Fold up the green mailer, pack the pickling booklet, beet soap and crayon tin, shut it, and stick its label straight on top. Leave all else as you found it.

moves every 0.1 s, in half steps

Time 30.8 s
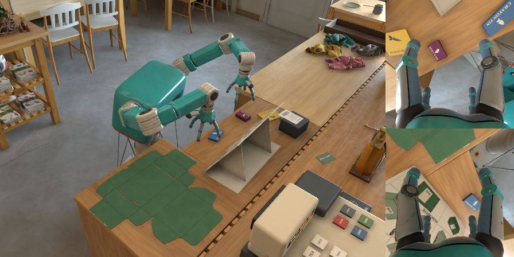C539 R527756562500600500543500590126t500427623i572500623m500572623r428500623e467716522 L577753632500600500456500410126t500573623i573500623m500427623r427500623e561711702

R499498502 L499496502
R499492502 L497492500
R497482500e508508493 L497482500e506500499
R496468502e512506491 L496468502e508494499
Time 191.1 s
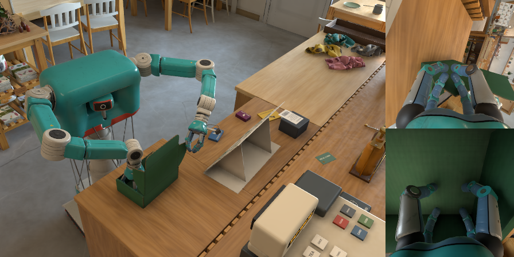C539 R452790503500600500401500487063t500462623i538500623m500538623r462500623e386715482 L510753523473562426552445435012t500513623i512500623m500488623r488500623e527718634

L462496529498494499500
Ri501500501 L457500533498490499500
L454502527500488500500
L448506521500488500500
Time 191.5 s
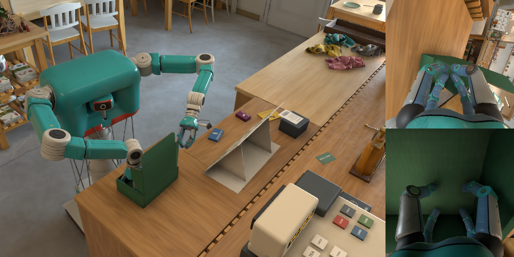C539 R452790503500600500401500487062t500462623i538500623m500538623r462500623e386715482 L501753529479561424557444439012t500513623i512500623m500488623r489500623e527713640

L447508510500488500500r498500501
L446508498500488500500
L447508487500486500500r497500501
L451510475500482500500e495522451
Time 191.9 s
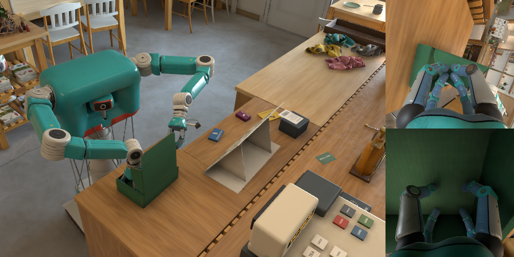C539 R452790503500600500401500487062t500462623i538500623m500538623r462500623e386715482 L490755529487561422562444445012t500513623i512500623m500488623r489500623e527714637

L456512466500476500500r496500501e492530438
L463514459500472500500e487538429
L473516454500468500500r496500501e480544421
L482516448500466500500r495500502e476536420
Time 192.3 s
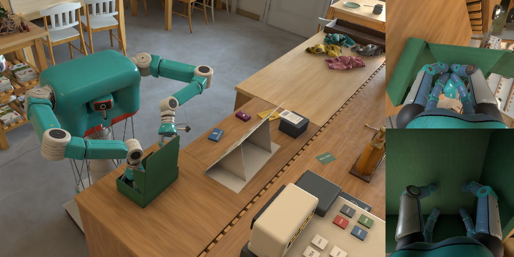C539 R452790503500600500401500487062t500462623i538500623m500538623r462500623e386715482 L484758520503561421573444459011t500512623i512500623m500488623r487500623e525721623

L490516447500466500500
Rr498500501 L504510450500468500500r500500501
Rt500501500m500501500 L513506457500474500500t500502501r502500500
L519504466500484500500
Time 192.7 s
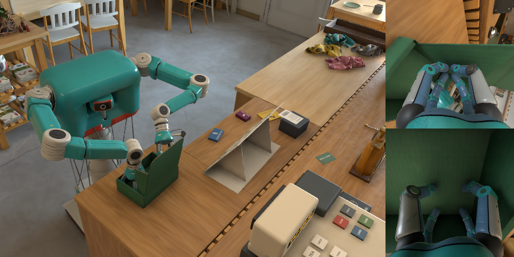C539 R452790503500600500401500487062t500462623i538500623m500538623r462500623e386715482 L485760511519561423579445475011t500511622i512500623m500488623r486500624e519726610

L521504473500492500500r502500499
L521508476501496498500
L517508481t500503502
L511506489500500500500
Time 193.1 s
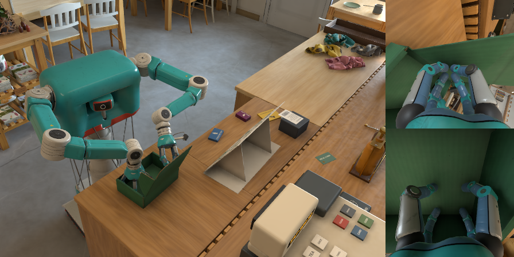C539 R452790503500600500401500487062t500462623i538500623m500538623r462500623e386715482 L489761507522561424580444477010t500511622i512500623m500488623r487500623e518727607

L500492500500502500500t500504502
L488472516500506500500e509478512
Rr498500502 L479458534500508500500t500505502e514470521
L472466552500510500500e517476531
